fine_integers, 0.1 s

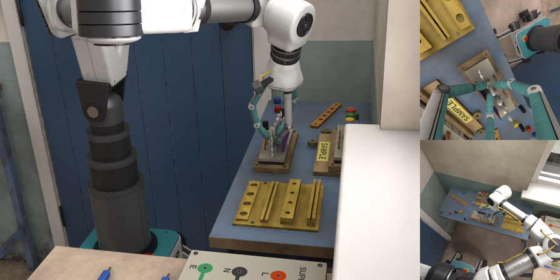R 493 -163 66, -16 25 -96, -48 83 29, 16, tips 0 -13 199, 13 8 200, -13 8 200. Base. Camera 668 -1287 569, -25 88 -41, 97 25 -7
49333,-16293,6562,7909,-29167,-4321,1618,0,-1314,19878,1340,771,19978,-1271,773,19966,0,0,0

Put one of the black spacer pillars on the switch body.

49304,-16329,6538,7913,-29166,-4321,1711,0,-1513,19889,1378,815,19955,-1292,818,19943,5,4,0
